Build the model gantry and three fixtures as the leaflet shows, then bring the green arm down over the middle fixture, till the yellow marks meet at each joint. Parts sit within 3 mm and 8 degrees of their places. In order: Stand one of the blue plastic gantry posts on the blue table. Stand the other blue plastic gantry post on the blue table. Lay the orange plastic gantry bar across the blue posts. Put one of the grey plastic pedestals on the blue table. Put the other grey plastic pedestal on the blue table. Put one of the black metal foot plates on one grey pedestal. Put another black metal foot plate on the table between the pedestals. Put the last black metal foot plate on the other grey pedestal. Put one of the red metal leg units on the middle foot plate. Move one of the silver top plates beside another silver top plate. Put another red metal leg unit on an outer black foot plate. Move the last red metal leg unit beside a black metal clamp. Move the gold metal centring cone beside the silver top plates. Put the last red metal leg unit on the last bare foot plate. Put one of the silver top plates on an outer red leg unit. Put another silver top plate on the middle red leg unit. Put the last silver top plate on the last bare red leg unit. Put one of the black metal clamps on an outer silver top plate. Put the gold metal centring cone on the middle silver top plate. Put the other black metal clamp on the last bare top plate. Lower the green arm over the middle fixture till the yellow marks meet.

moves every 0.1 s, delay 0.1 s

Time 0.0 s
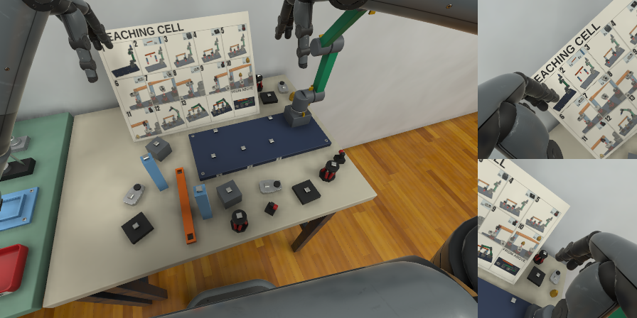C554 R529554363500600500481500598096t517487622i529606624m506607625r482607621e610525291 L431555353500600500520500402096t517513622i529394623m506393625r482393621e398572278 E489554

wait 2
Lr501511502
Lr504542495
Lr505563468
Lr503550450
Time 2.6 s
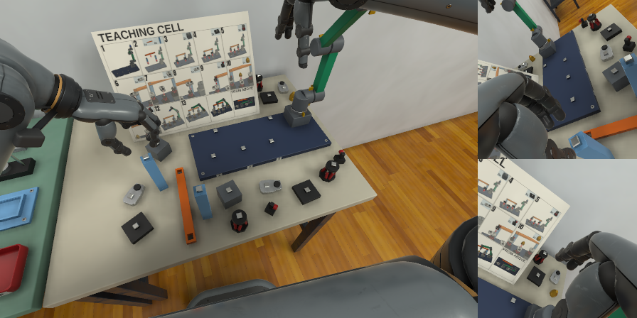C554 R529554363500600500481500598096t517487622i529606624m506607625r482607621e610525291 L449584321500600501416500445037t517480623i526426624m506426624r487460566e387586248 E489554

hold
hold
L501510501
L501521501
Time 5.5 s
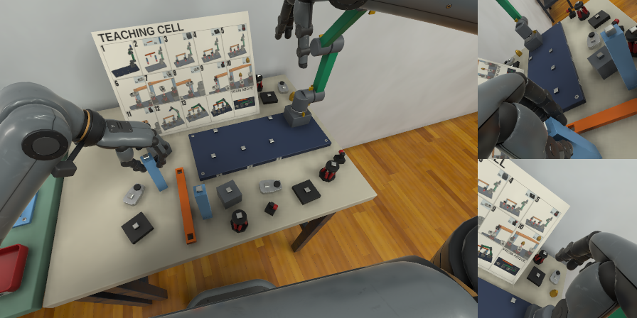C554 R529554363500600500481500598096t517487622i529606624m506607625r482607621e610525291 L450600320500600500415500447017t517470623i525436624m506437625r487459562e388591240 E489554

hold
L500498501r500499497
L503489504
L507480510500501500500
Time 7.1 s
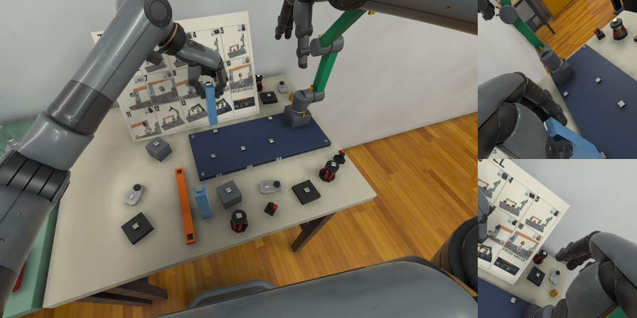C554 R529554363500600500481500598096t517487622i529606624m506607625r482607621e610525291 L483587368501600501404501471017t517470623i525436624m506437625r487458557e417572291 E489554

hold
hold
L500508497
L501515495
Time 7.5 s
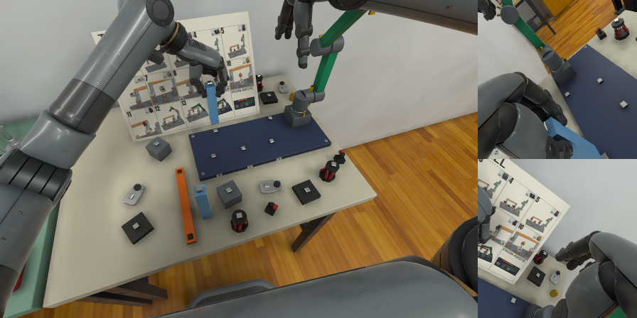C554 R529554363500600500481500598096t517487622i529606624m506607625r482607621e610525291 L483587368501600501404501471017t517470623i525436624m506437625r487458557e418572291 E489554

L501518495
L500516497500499500500
L500511498
L500506499
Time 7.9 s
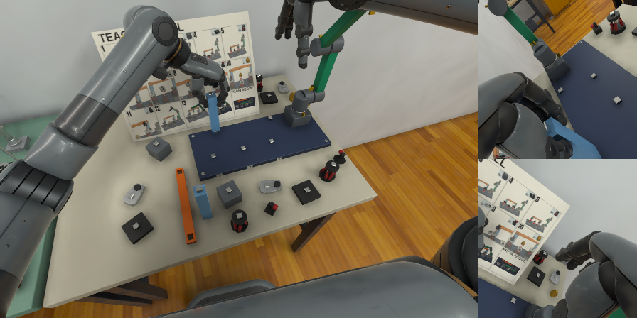C554 R529554363500600500481500598096t517487622i529606624m506607625r482607621e610525291 L483595366501600501404501471017t517470623i525436624m506437625r486458557e417576289 E489554

L500505500
L500506500
L500506501499500500500
hold
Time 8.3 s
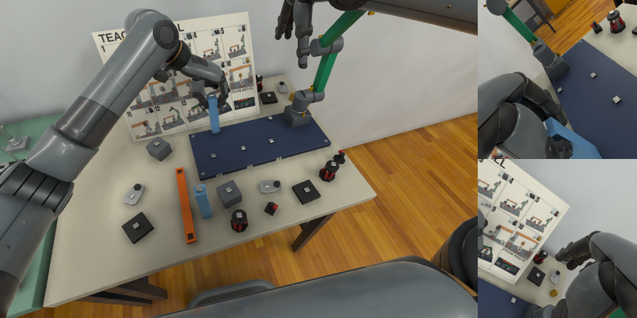C554 R529554363500600500481500598096t517487622i529606624m506607625r482607621e610525292 L483595367501600502404502471017t517470623i525436624m506437625r486458557e417577289 E489554

hold
hold
L499501500
L500497500
L501496500
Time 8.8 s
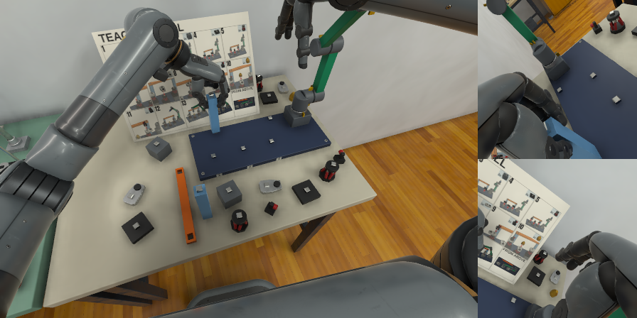C554 R529554363500600500481500598096t517487622i529606624m506607625r482607621e610525292 L483595367501600501404501470017t517470623i525436624m506437625r487458557e417576289 E489554

L502497499
L501501499
L500504499
L500504500
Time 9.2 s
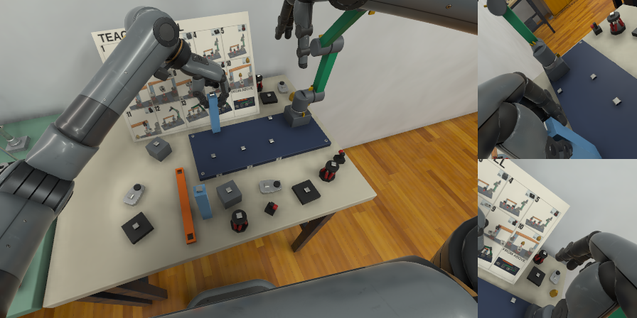C554 R529554363500600500481500598096t517487622i529606624m506607625r482607621e610525292 L484595366501600501404501471017t517470623i525436624m506437625r487458557e417576289 E489554

L500503500
L500502500
hold
hold
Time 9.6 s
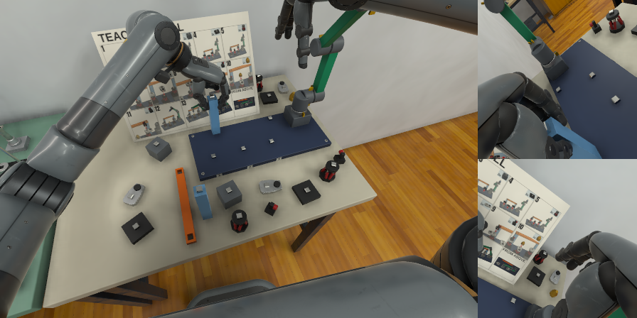C554 R529554363500600500481500598096t517487622i529606624m506607625r482607621e610525291 L484596366501600501404501471017t517470623i525436624m506437625r487458557e417577289 E489554

L500501500
L500503500
L500504500
L500503500
L500503500
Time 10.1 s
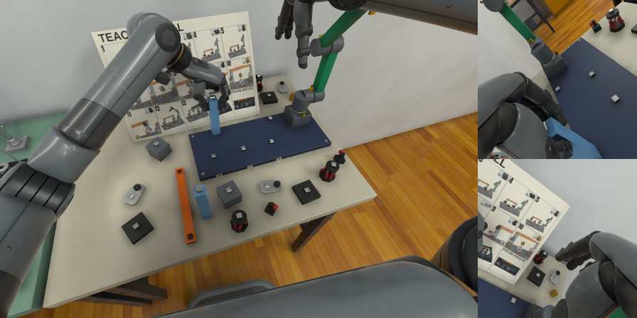C554 R529554363500600500481500598096t517487622i529606624m506607625r482607621e610525291 L484597366501600501404501470017t516470623i525436624m506437625r487458557e417577288 E489554

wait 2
Lt503481494i499510497m500510496
L500502500t499500500i500501500m500501500
Lt500501500i500499500m500499500
Lt500501500i500498500m500498500
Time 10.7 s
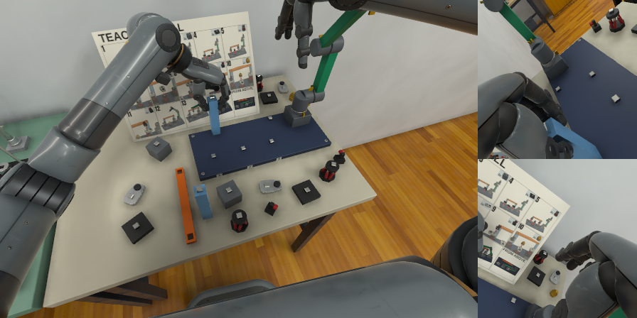C554 R529554363500600500481500598096t517487622i529606624m506607625r482607621e610525292 L484597367501600501404501470020t516473623i525436624m506436625r487458557e417577289 E489554

Lt500500499i500497500m500498500
Lt500501500i500497500m500497500
Lt500508500i501492500m500492500r500501504
Lt500507500i501494500r500502506
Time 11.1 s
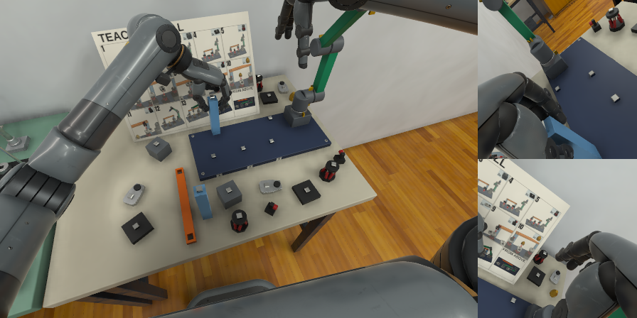C554 R529554363500600500481500598096t517487622i529606624m506607625r482607621e610525291 L484597366501600501404501470025t516474623i525432624m506433625r487458557e417577288 E489554

Lt500504500r500502506
Lr500501505
Rr500497501 Lr500500504
Rr502477499
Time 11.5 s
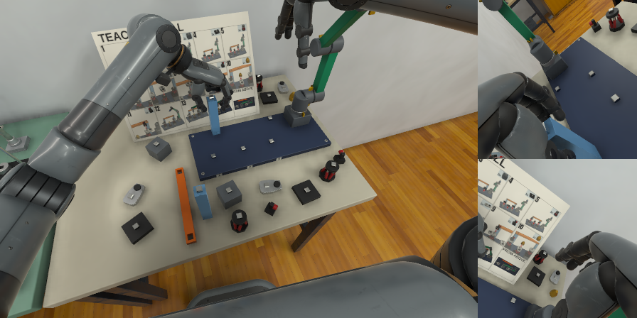C554 R529554363500600500481500598096t517487622i529606624m506607625r482607621e610525291 L484597366501600501404501471036t516480623i526427624m506427625r487460565e417577288 E489554

Rr505443481
Rr504441456
Rr502463451
hold
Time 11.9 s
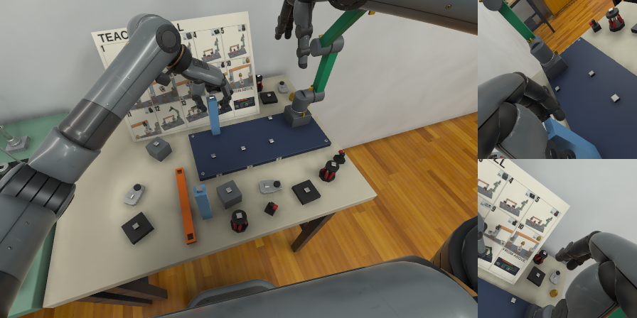C554 R529554363500600500481500598096t517487622i529606624m506607625r487544590e610525291 L484597366501600501404501471036t516480623i526427624m506427625r487460566e417577288 E489554

Rr500499489
Rr500500495
Rt500504501i500497501m500496500 L500496499t501504500i500496500m500496499
Rt500509502i499491501m500491500 L500485499
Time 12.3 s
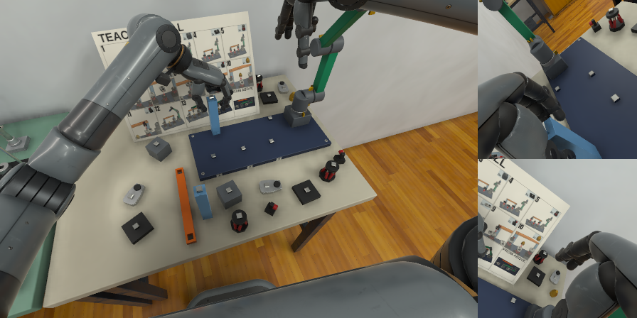C554 R529554363500600500481500598096t517487622i529606624m506607625r487540569e610525291 L484597366501600501404501471036t516480623i526427624m506426625r487460566e417577288 E489554

R498501497500501500500t500510501i499489501m500488500 L499473500500499500500t500504500m500497500
R492505489500504499500t500512501i499488500m500488500 L494460500500496500500
R485510480500509498500t500512500i499489500m500488500 L484456499500491500500i500499500
R477515471500515497500t500511500i499489500m500488500 L466463498500484500500
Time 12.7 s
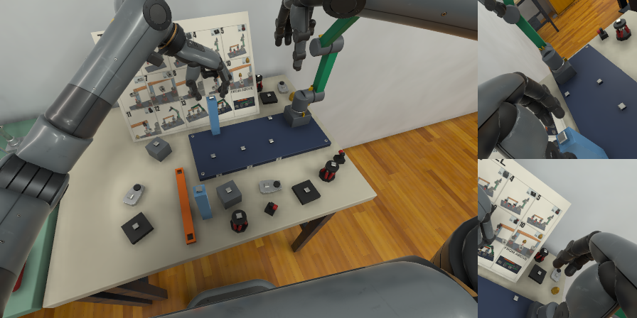C554 R526556360501600500485500599075t517501624i528591625m506593625r487540567e609525292 L482584366501600501406501466044t517484623i526423624m506423625r487460566e416573290 E489554

R472519465500521496500t500511500i499489500m500488500 L451476497499477500500
R469520463499526495500t500512500i499489500m500489500 L443484497499473500500
R469520463499528494500t500506500i500498500m500498500r500501499e454499541 L443488498500471500500
R471519464498528494500t500498500i500499500m500499500e448487535 L444489498500470501500
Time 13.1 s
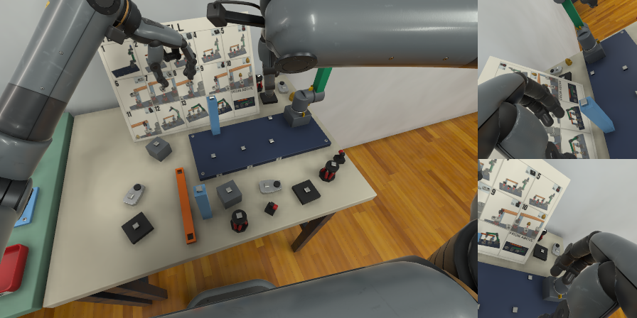C554 R515564345506600498519501598046t517515624i526578625m506578625r487540567e600527304 L461573365501600501423501436045t517484623i526422624m506423625r487460566e406571285 E489554

R473518465498529494500t500501500i500498500m500498500e444474526 L445489497499470501500
R474518467497529494500t500508499i500495499m500495499e442469518 L444488497499471500500
R475518468497529495500t500500499i500499500m500499500e442469510 L444489497499472500500
R474517467496529495500t500502500i500498500m500499500e442468503 L448490498500477501500
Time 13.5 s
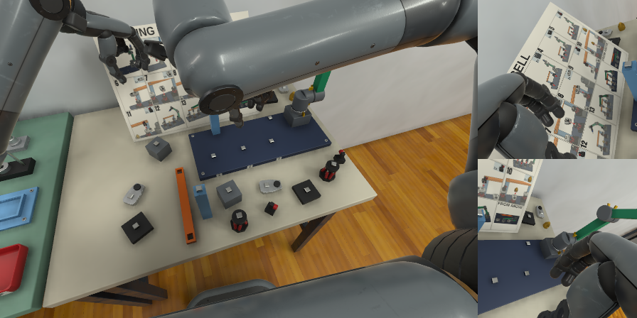C554 R504572330512599491558500582040t517518623i526575624m506576624r487541566e577518316 L436568364501600500459501409045t517484623i526422624m506423625r487460566e395571276 E489554

R474518466496529496500t500499500i500501500e443469497 L455492498500483501500
R473519464495529497500e443472491 L466493498500489501500
R472519463495528498500e445475486 L478495499500493500500
R473519465496524499500e450478482 L490498499
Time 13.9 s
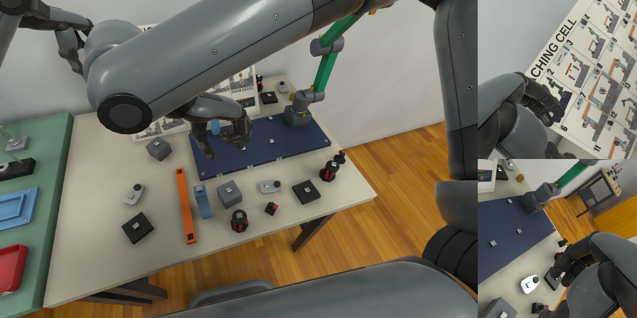C554 R492580314512597480587500550041t517518623i526576624m506575624r487541566e552505315 L419565364500600500481500402045t517484623i526422624m506423625r487460566e390569270 E489554

R476517470497519499500e455478476
R482512477497513500500e464480475
R488507485498507501500i500499500e477486481
R495504493499503501500e490494491
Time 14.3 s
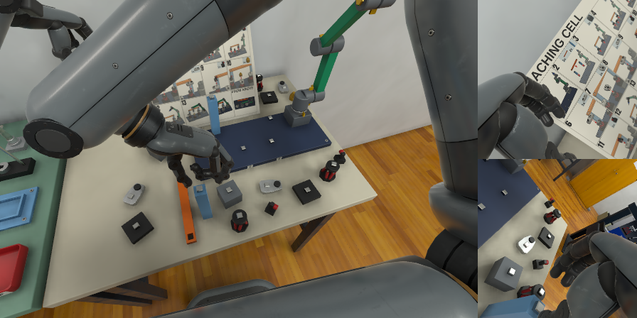C554 R483586302508596474597499526041t517518623i526576624m506575624r487541566e532496305 L417565363501600500483501401045t517484623i526422624m506423625r487460566e389569269 E489554

hold
R500500500 L501500501
hold
hold
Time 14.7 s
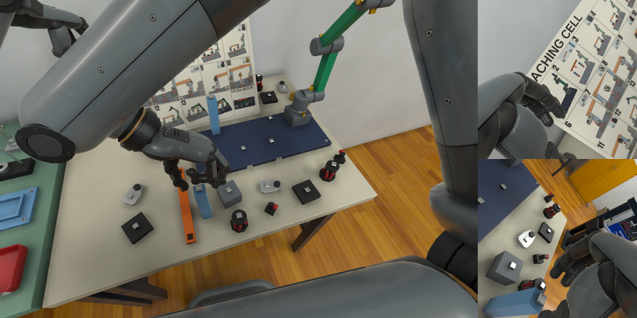C554 R482587301507596474597500525041t517518623i526575624m506575624r487541566e529494303 L417565363500600500483501402045t517484623i526422624m506423625r487460566e389569269 E489554

hold
hold
R500499499
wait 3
R498509501
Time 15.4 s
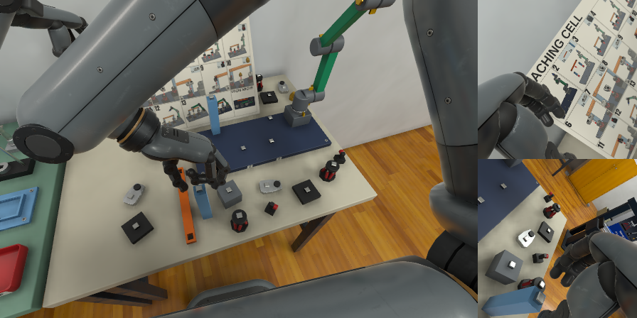C554 R482587301507596473597500525041t517518623i526575624m506575624r487541566e529494303 L417565364500600500483501402045t517484623i526422624m506423625r487460566e389569270 E489554

R496518502
R497523501e488509502
R499524500e488507500
R501521500e490506500
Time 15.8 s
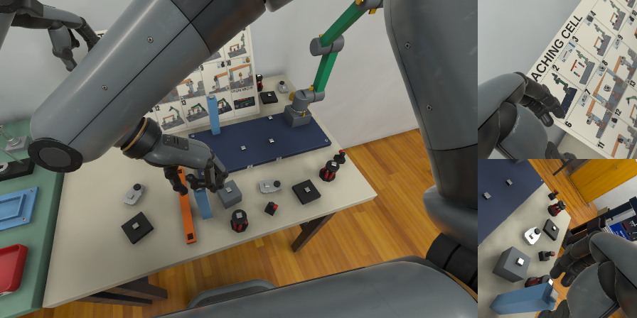C554 R481593301507596473597500525041t517518623i526575624m506575624r487541566e526497303 L417565363500600500483500402045t517484623i526422624m506423625r487460566e389569269 E489554

R501516500e492505501
R500509500
hold
hold
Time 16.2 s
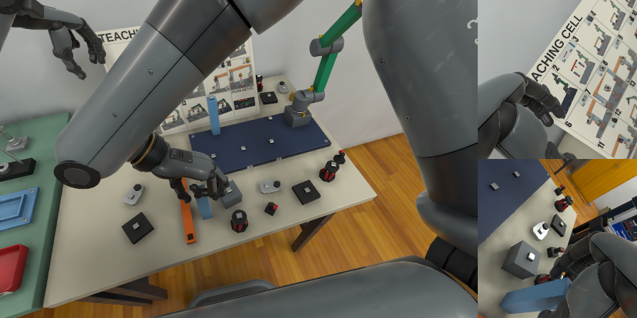C554 R481601301507596473597500525041t517518623i526575624m506575624r487541566e522499304 L417565363500600500483501401045t517484623i526422624m506423625r487460566e389569269 E489554

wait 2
Rt500502500i500498500m500497500
Rt500505500i500496500m500495500
Ri500496500
Rt500504500i500496500m500495500
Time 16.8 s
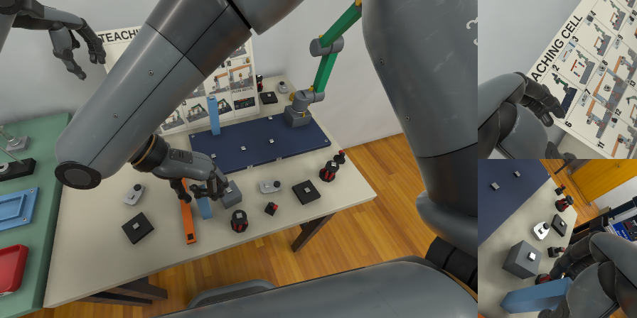C554 R481601301507596473597500525037t517519623i526573624m506573624r487541566e522499304 L417565363500600500483501402045t517484623i526422624m506423625r487460566e389569269 E489554

Rt500503500i500496500m500495500
Rt500503500i500496500m500495500
Rt500503500i500496500m500495500
Rt500504500i500496500m500495500
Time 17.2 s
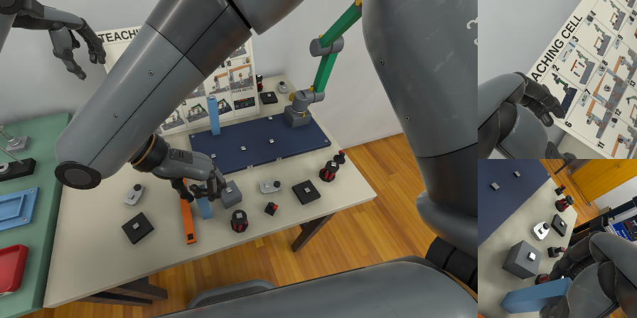C554 R481601301507596473597500525027t517524623i525568624m506567624r487541566e522499304 L417565363500600500483501402045t517484623i526422624m506423625r487460566e389569269 E489554

Rt500504500i500496500m500495500
Rt500499500i500496500m500501500
Ri500496500m500501500
Rt500508498i500498499m500495498
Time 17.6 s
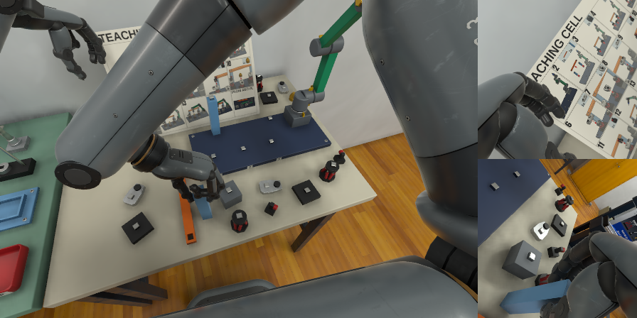C554 R481601301507596473597500525022t517525624i525564625m506563625r487541566e522499304 L417565364500600500483501402045t517484623i526422624m506423625r487460566e389569269 E489554

Rt502524493i499492497m500488495r500500498
Rt504536486i499485494m500483492r500500497
Rt504537484i499482493m500482491r500500497
Rm500481491r500500497
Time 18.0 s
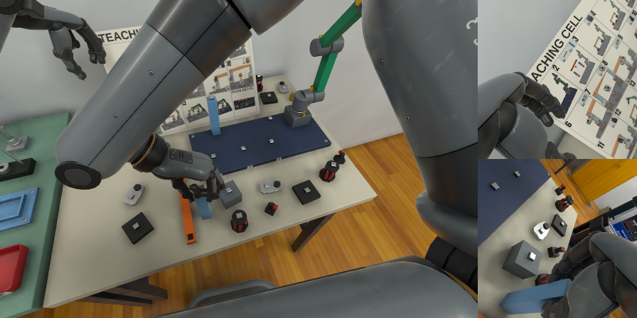C554 R481601301507596473597500525018t517528623i525563624m506562624r487541565e522499304 L417565363500600500483501402045t517484623i526422624m506423625r487460566e389569269 E489554

Rr500500497
Rt505535485r500500497
Rr500500497
R500497500
